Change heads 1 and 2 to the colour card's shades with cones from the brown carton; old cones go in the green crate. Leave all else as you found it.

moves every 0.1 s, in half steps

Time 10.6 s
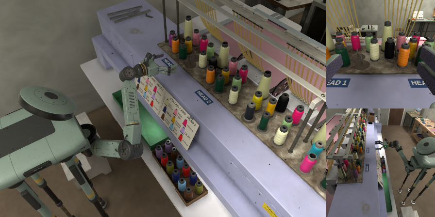C548 R491727538584514553553500415120e440777437

R512524573497488505460e535514556
R514530595495486505460e530506563
R513534610495482505460
R515538616495480507467
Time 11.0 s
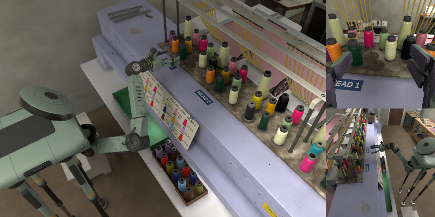C548 R494733557577519561562500422090e447779451

R515538616495480507500
R512534606495482505500
R509526580497486503500
R507516554498490502500
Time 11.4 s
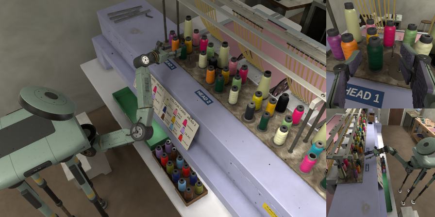C548 R496740580567525569572500430066e451781466

R503506524
R501502506
R500500500500500500500
hold
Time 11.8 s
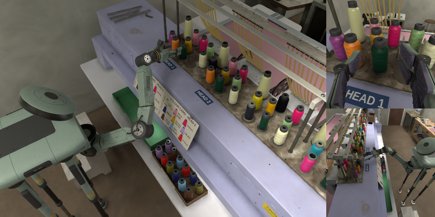C548 R497741583566526571573500432066e452781468

R500502502
R508508510
R519514522
R532522534
